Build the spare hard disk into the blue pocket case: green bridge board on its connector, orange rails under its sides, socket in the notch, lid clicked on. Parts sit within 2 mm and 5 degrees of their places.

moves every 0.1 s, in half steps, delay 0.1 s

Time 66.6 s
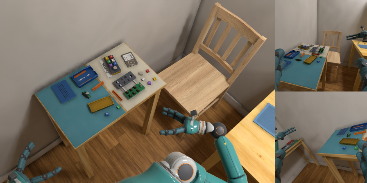C559 R541760365402506517518542589126t500425646i512574647m488574647e620777286 L422750319560507580580501440126t500575645i512426647m488426647e403806230

hold
R500494500e492516504 L500492500e497490495
R501478498502500501500e477538512 L501476498502500501500e494470487
R501462498501500503500e471542520 L503458499e493450481
R501450498501500503500e473528527 L503446499501500503500e493438483
R503446499e478514531 L501442498e496434486
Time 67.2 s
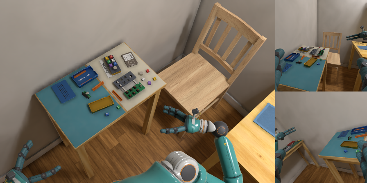C559 R541751364402505517518541590126t500425646i512574647m488574647e614784290 L422741319560506580580503440126t500575645i512426647m488426647e401796227

R502454501e481504526 L501452498500500500500e505440485
R500458500500500500500e484496522 L501458498e509444484
R500462500e484496522 L500462500e512448483
R500470500e482496524 L497470501e514450481
R497484503497500497500e479500519 L497488503499500497500e521458479
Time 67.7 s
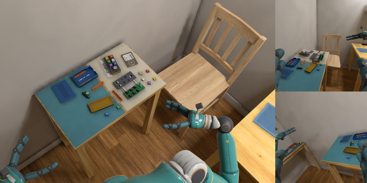C559 R541740364402504517517540590126t500425646i512574647m488574647e609784297 L422729318560506580580504440126t500575645i512426647m488426647e403780223

R497498503495500496500e485504514 L496508505497500497500e514480483
R497504501
hold
hold
hold
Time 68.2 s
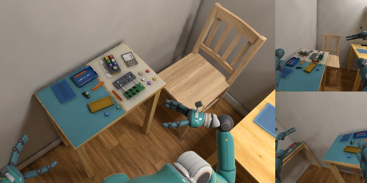C559 R541740365402507517518542589126t500425646i512574647m488574647e607785299 L422730319560507580580501440126t500575645i512426647m488426647e405778221

E504503
E524517
E552539
E577557
E584563
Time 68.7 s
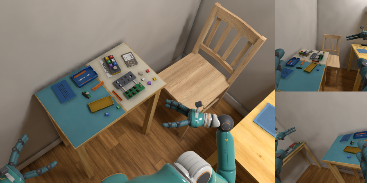C559 R541740365402507517518542589126t500425646i512574647m488574647e607785299 L422730319560507580580502440126t500575645i512426647m488426647e404778221

E569551
hold
hold
hold
hold
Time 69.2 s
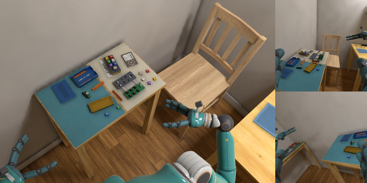C559 R541740365402506517518542589126t500425646i512574647m488574647e607785299 L422730319560507580580502440126t500575645i512426647m488426647e404777221

hold
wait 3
B501497501
B503494503
B505490505
B507487506
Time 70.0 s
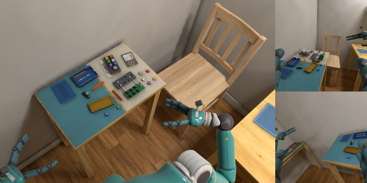C559 R541739367402506516517542589126t500425646i512574647m488574647e608785302 L422730321559507580581502441126t500575645i512426647m488426647e406777222

B509484507
B510481508
B512478510
B513475511
B514472512
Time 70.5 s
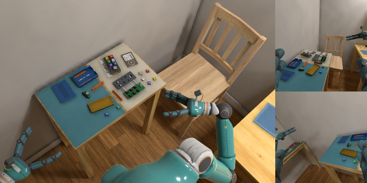C559 R541739380401506513514542590126t500425646i512574647m488574647e611785317 L425730329556507582582502444126t500575645i512426647m488426647e411777230

B516470513
B517469514
B518467515
B519465516
B519464516
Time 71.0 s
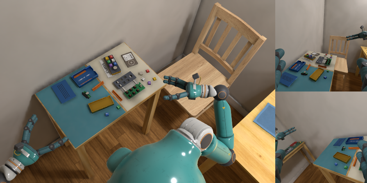C559 R541739400400507507509542590126t500425646i512574647m488574647e614785341 L428730343552507585585502448126t500575645i512426647m488426647e420777244

B520463517
B520462517
B520462517
B521462517
B521462517
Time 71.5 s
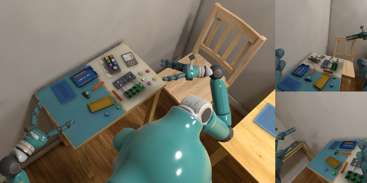C559 R540740424400506501503542591126t500425646i512574647m488574647e617785370 L430730360546507589589502454126t500575645i512426647m488426647e429777260

B520462517
B520463517
B519464516
R500500500 B518466515
B517468515
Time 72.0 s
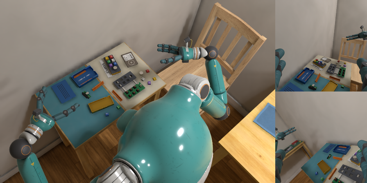C559 R538740445400506495498542591126t500425646i512574647m488574647e617785393 L432730375541507591591502459126t500575645i512426647m488426647e436777273

B517469514
B515471513
B514474512
B513476511
B511479509
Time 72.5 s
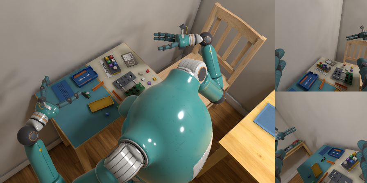C559 R534740465401506490493542590126t500425646i512574647m488574647e616785419 L432730389536507593593502464126t500575645i512426647m488426647e442777289

B509482508
B508485507
B506488505
B504492504
B503495502
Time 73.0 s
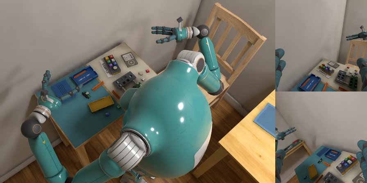C559 R533740473401506487491542590126t500425646i512574647m488574647e616785430 L432730395534507594594502466126t500575645i512426647m488426647e445777295

hold
hold
hold
hold
hold
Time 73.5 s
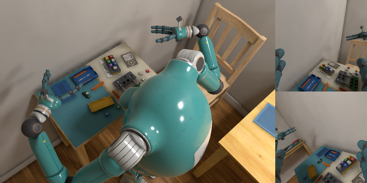C559 R533740474401506487491542590126t500425646i512574647m488574647e616785430 L432730395534507594594502466126t500575645i512426647m488426647e445777296

R498500501t500501500i500499500m500499500 Lt500499500i500501500m500501500
R491504501497498499500t500509500i500491500m500491500 Lt500491500i500509500m500509500
R481508500492496498500t500512500i500488500m500488500 Lt500488500i500512500m500512500
R464516498486492497500t500511499i500489499m500489499 Lt500489500i500511500m500511500
R447524497482488494500t500508499i500490499m500490499 Lt500492500i500511500m500511500
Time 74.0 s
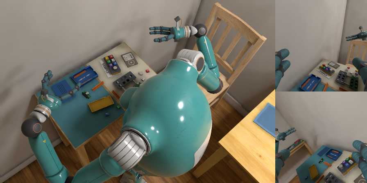C559 R528742473402507483489547587108t500437646i512562647m488562647e615785433 L432730395534507594594502466109t500564646i512438647m488438647e445777296

R430530493478484490500t500506500i500489500m500489500 Lt500494500i500511500m500511500
R417534487475482485500t500506500i500488500m500488500 Lt500494500i500511500m500511500
R412534478478482483500t500506500i500488500m500488500 Lt500494500i500511500m500511500
R413532473480482482500t500507500i500488500m500488500 Lt500493500i500511500m500511500
R415530468483482480500t500508500i500488500m500488500 Lt500492500i500511500m500511500
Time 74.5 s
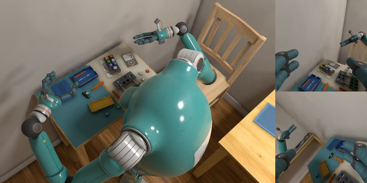C559 R506750468407514465482566573081t500447646i512544646m488544646e607785449 L432730395534507594594502466082t500554646i512454647m488454647e445777296

R416530462485482479500t500509500i500488500m500488500 Lt500492500i500511500m500511500
R419528455488484477500t500509500i500488500m500488500 Lt500491500i500512500m500512500
R422528452490484476500t500509500i500495500m500495500 Lt500491500i500512500m500512500
R424528448494484475500t500509500i500495500m500495500 Lt500491500i500506500m500506500
R426528444496484474500t500512500 Lt500489500i500506500m500506500
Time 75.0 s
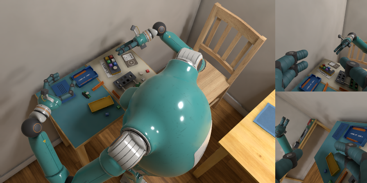C559 R484759455420529448487577562054t500460646i512531647m488531647e593782468 L432730395533507594594502466053t500540646i512470647m488470647e445777296

R430530439500486472500t500503499i500496499m500496499e418488554 Lt500488500
R434532437504488472500t500515497i500486497m500486497e411488547 Lt500496499i500504499m500504499
R439534434508488471500t500502500i500499500m500499500e406484541 Lt500485495i500514496m500514496
R443538434512488469500t500515497i500492498m500492498e400482535 Lt500495499i500504499m500504499
R446542434516492469500t500498501i500506501m500506501e393482525 Lt500484496i500510497m500510497
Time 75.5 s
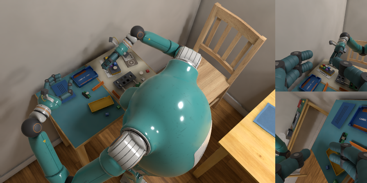C559 R467769438437551441501576565033t500473644i512523645m488523645e567778480 L432730395533507594594502466026t500524643i512481645m488481645e445777296

R449546435521494469500e387482515 Lt500503502i500494502m500494502
R452544436528498469500e379476505 Li500493502m500493502
R456538440537500468500i500503501m500503501e372468498
R460528454546506472500e369458488
R463522466552510478500
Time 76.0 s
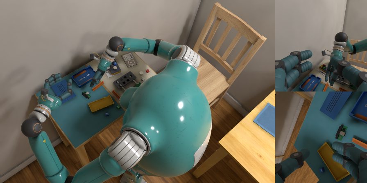C559 R455781422457582462519549585041t500470645i512528647m488528647e534770481 L432730395534507594594502466034t500526645i512475647m488475647e445777296

R467522485556514487500
R472530500553516496500e419454482
R478552511545514501500e453468491
R483570515535510504500e476482496
R486568516526508505500e486486499
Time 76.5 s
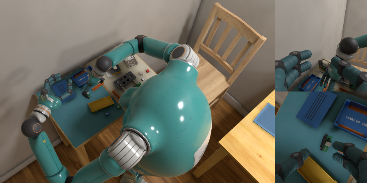C559 R448793423459591507533507594041t500470645i512529647m488529647e515761477 L432730395534507594594502466035t500527645i512475647m488475647e445778296

R488552514522506505500e490492495
R493532511515504505500e492496495
R497518507509504504500e493494500
R498510504e496494500
hold
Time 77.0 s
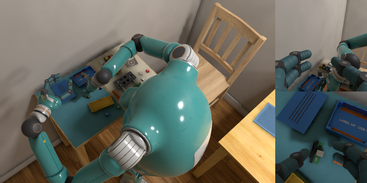C559 R445801427456587521537496593041t500470645i512529647m488529647e513759476 L432730395534507594594502466035t500527645i512475647m488475647e445777296

hold
hold
R500508500t500503500i500496500m500496500
R499518498502498499500t500504500i500495500m500495500
R499522498t500504500i500495500m500495500
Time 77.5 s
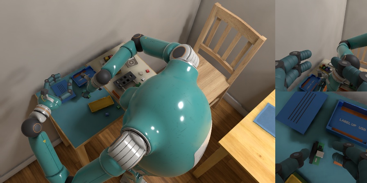C559 R445802426456587521537496593038t500472645i512527647m488527647e513759476 L432730395534507594594502466035t500527645i512475647m488475647e445777296

R499520498t500504500i500495500m500495500
R499516498t500504500i500495500m500495500
R500510500t500504500i500495500m500495500
Rt500504500i500495500m500495500
R500502500t500504500i500495500m500495500
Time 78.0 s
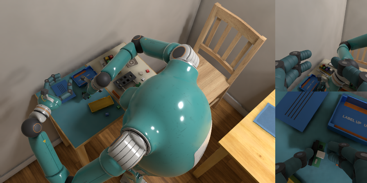C559 R445807426456587521536496593023t500479645i512519647m488519647e513760475 L432730395534507594594502466035t500527645i512475647m488475647e445777296

R500504500t500504500i500495500m500495500
Rt500504501i500495500m500495500
R500502500t500504501i500495500m500495500
Rt500505500i500495500m500495500
Rt500501500i500495500m500499500
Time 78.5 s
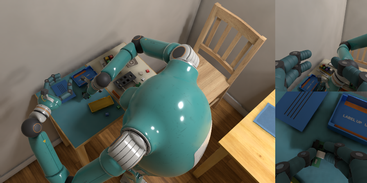C559 R445807426456587521536496593012t500484646i512511647m488513647e514761475 L432730395534507594594502466035t500527645i512475647m488475647e445777296

Ri500495500
Ri500495500
Rt500504498i500498499m500496498
Rt500509496i500496497m500492497
Rt500514494i500494496m500489496
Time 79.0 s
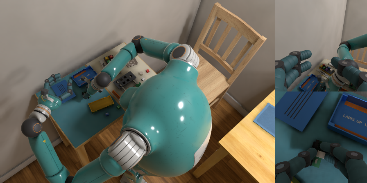C559 R445807426456587521536496593008t500484646i512505646m488513647e514761475 L432730395534507594594502466035t500527645i512475647m488475647e445777296

Rt500511496i500496498m500491497
R500490500t500507498i500501501m500494498
R501476502t500506498m500493498
R504450507500496500500
R508422514499492498500
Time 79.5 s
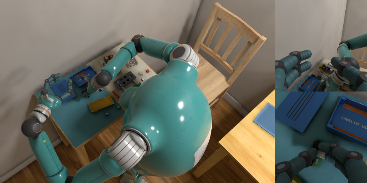C559 R445802427456587520535496594007t500485646i512504645m488513647e513758477 L432730395534507594594502466035t500527645i512475647m488475647e445777296

R517400532500486496500
R528390551499480494500
R540396569499472494500t500508497i500499499m500492497
R547408581499466494500t500509497m500491497e584434573
R553426594499462494500t500510496i500498499m500490496e610440569
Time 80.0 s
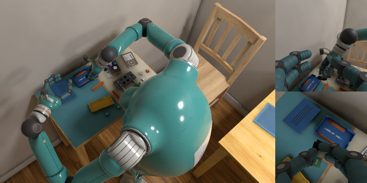C559 R454774442457589510514495599006t500485646i512503644m488513647e525740493 L432730395534507594594502466035t500527645i512475647m488475647e445777296

R558444603499458494500t500511495i500497499m500489496e632442560
R564462609499456494500t500513494m500488495
R566478612498456497500i500497498m500487495
R567498614497454499500i500498499
R566514612498454501500
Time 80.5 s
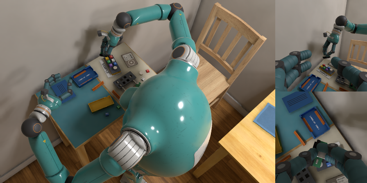C559 R472766471460591491473498596004t500486646i512500643m488513647e564725503 L432730395534507594594502466035t500527645i512475647m488475647e445777296

R564532609499456503500
R562548605498456504500
R557568598499460505500
R551584588499464505500
R543598570499470505500t500511496i500501501m500488496
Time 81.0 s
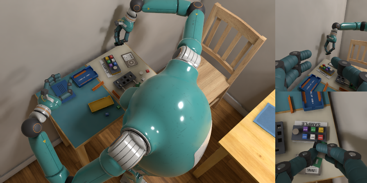C559 R488781498463589474439498579004t500486646i512499643m488513647e583724500 L432730395534507594594502466035t500527645i512475647m488475647e445777296

R532602553499476505500t500512495m500487495
R522592536500482504500t500508497i500503502m500490497
R512576521501488502500t500510496i500501500m500489496
R508552509t500508497i500502501m500490497
R502530503503498501500t500506498i500503501m500492498
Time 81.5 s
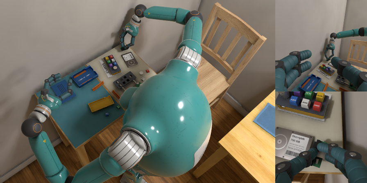C559 R493803507464587467428497570005t500485646i512501644m488514647e582736499 L432730395534507594594502466035t500527645i512475647m488475647e445777296

R501514502
Rm500492497
hold
hold
R495504496500492500500
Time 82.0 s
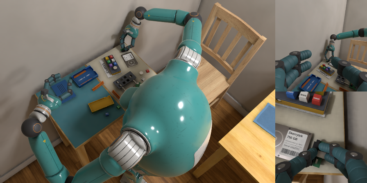C559 R493805507464588468428496569007t500485646i512504645m488513647e582737499 L432730395534507594594502466035t500527645i512475647m488475647e445777296

R493508492501484502500
R492512491501482502500
R497510490501484502500
R499508491501490502500
R502504492
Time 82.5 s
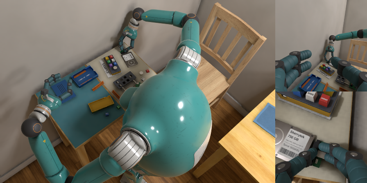C559 R492807505467587464419494559007t500485646i512504645m488513647e579740499 L432730395534507594594502466035t500527645i512475647m488475647e445777296

R503502493
R504502495
R505502497
R509502499500504500500t500508497i500499500
R509502499500508500500t500509496i500498499m500490497
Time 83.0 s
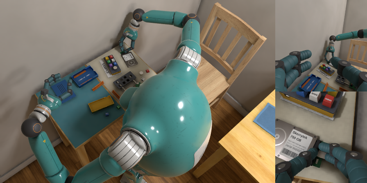C559 R493807504467587464420494559006t500485646i512504645m488514647e580740499 L432730395534507594594502466035t500527645i512475647m488475647e445777296

R506500499500512500500t500510496i500497499m500489497
R503500498500514500500t500511495i500497498m500487495
R503500498500510500500t500509496i500499499m500488495
R502500499500506500500t500505498i500503501m500491497
hold
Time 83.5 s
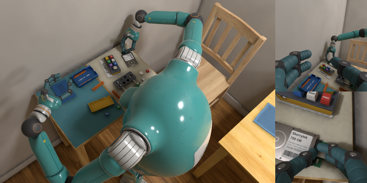C559 R494807503464587468426494567005t500486646i512502644m488514647e584738498 L432730395534507594594502466035t500527645i512475647m488475647e445777296

hold
R500498500t500504498i500501500m500494498
R500496500t500502500i500499500m500498500
R500488500t500499500i500499500m500501500
R500480500t500498500i500501500m500502500
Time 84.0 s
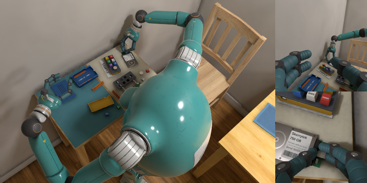C559 R494807503464587468426494567007t500485646i512504645m488514648e584737498 L432730395534507594594502466035t500527645i512475647m488475647e445777296

R500472500t500497500i500503500m500504500
R499468498t500492500i500514501m500509500
R499478498i500516501m500507499
R500492500t500496499i500513501m500504499
Ri500508501
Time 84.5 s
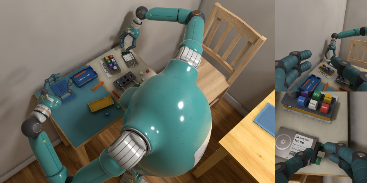C559 R494800503464588468426494567026t500477646i512518646m488522647e585734499 L432730395534507594594502466035t500527645i512475647m488475647e445777296

hold
R500500500t500496500i500506501m500504500
R504496495498506497500t500488500i500513500m500512500
R511488487495516491500t500480500i500520500m500520500
R516482481491530485500t500475500i500525500m500525500
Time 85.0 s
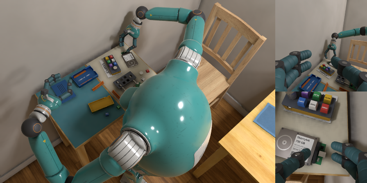C559 R495799502465588468430498571049t500466646i512532646m488533647e586732499 L432730395534507594594502466035t500527645i512475647m488475647e445777296

R519480477488546479500t500474500i500527500m500527500
R518480472483562473500t500473500i500527500m500527500
R518482472480574468500t500478500i500525499m500521500
R516486476480580468500i500516499m500516499
R514488480483582468500t500493499
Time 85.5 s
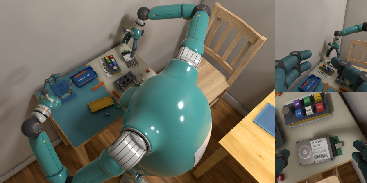C559 R501794495471592474485522596125t500429646i512572646m488570647e589721498 L432730395534507594594502466035t500527645i512475647m488475647e445777296

R510492482484582470500t500496499
R508494483484582470500
R507496484485584472500
R508496486488586472500
R507498489492586475500
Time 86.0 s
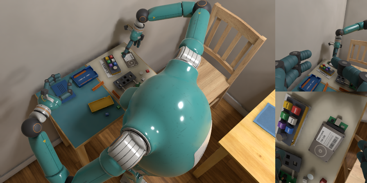C559 R503793491480596481563528573126t500425645i512574646m488574646e588717498 L432730395534507594594502466035t500527645i512475647m488475647e445777296

R504500491493586476500
R503504489491586477500
R502504492494586478500
R500506493496586479500
R499508494497588480500
